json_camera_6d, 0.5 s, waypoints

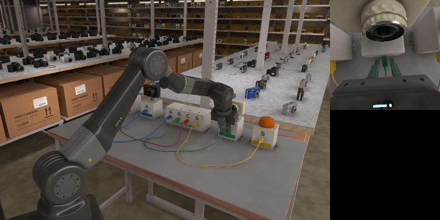R 285 94 1198, 23 72 65, 83 20 -52, 30. Base. Camera 570, 0 -94 -35
{"arm": {"position": [0.285, 0.094, 1.198], "rotation": [0.504, -0.663, 0.554, 0.832, 0.201, -0.517], "gripper": 0.030}, "base": [0.000, 0.000, 0.000]}

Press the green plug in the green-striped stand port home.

{"arm": {"position": [0.276, 0.079, 1.179], "rotation": [0.502, -0.664, 0.554, 0.833, 0.201, -0.515], "gripper": 0.030}, "base": [0.000, 0.000, 0.000]}
